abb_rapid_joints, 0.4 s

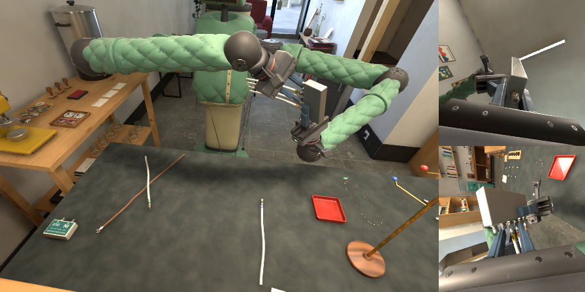R joints 101 17 -83 97 -49 47 42, 662 291 1147, -23 82 -53, 37 -43 -82, 26. L joints 92 68 -109 118 79 84 91, 683 324 1120, 18 -32 93, -59 72 36, 22. Torso joints 523. Camera 1231 133 1407, -75 -8 -65, -14 99 3
T_ROB_R: MoveAbsJ [101.1,16.9,-82.9,96.5,-49.5,46.8,41.7], vmax, fine, tool0;
T_ROB_R: g_MoveTo 26.3;
T_ROB_L: MoveAbsJ [92.3,68.5,-109.0,118.0,78.5,84.1,90.8], vmax, fine, tool0;
T_ROB_L: g_MoveTo 21.8;
Set_torso [523.3];

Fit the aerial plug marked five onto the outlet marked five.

T_ROB_R: MoveAbsJ [100.8,19.7,-81.3,96.8,-48.2,49.2,40.1], vmax, fine, tool0;
T_ROB_R: g_MoveTo 22.3;
T_ROB_L: MoveAbsJ [92.3,68.5,-108.9,118.0,78.6,84.1,90.7], vmax, fine, tool0;
T_ROB_L: g_MoveTo 0.1;
